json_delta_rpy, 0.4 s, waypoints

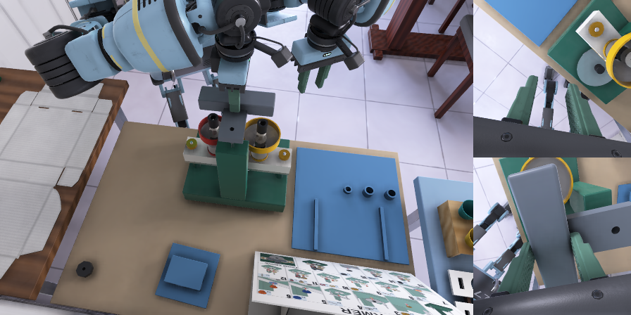R 456 -21 386, 0 0 -100, 87 -50 -1, 44. L 452 166 344, 0 0 -100, -4 -100 0, 35. Base. Camera 859 -180 871, -47 18 -86, 38 93 -1

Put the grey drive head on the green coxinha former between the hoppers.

{"right": {"position": {"x": 1.1, "y": -1.3, "z": -8.5}, "rotation": {"roll": 0.4, "pitch": -0.4, "yaw": -0.5}, "grip": 0.31}, "left": {"position": {"x": -0.2, "y": 0.0, "z": 0.1}}, "base": {"forward": 0.0, "left": 0.1, "turn_left": 0.0}}
